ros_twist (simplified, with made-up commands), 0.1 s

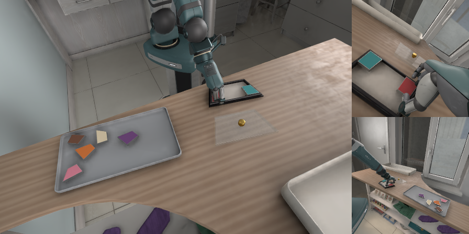R 274 401 16, -11 12 -99, 69 72 1, 30, tips 16 15 108, 16 78 107, 6 43 74. Base. Camera 735 601 530, -46 -42 -78, -58 81 -9

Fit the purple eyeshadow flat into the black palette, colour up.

twist: {linear: {x: 0.167, y: -0.082, z: 0.096}, angular: {x: -0.07, y: -0.32, z: 0.03}}
gripper: {position: 0.027}
thumb: {thumb_x: 0.000, thumb_y: -0.019, thumb_z: 0.000}
index: {index_x: 0.000, index_y: 0.019, index_z: 0.010}
middle: {middle_x: 0.000, middle_y: 0.000, middle_z: 0.022}
cmd_vel: {linear: {x: 0.000, y: 0.000}, angular: {z: 0.00}}
